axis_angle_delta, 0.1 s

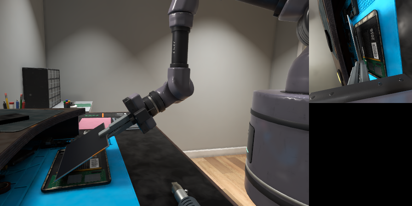R 526 186 845, 57 63 -52, -34 -40 -85, 1. Camera 132 582 1017, 50 -85 -14, -86 -51 3

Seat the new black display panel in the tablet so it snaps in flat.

position: 0.8 0.8 -1.0; rotation: -0.76 -0.65 0.01 0.9; gripper: 0.0
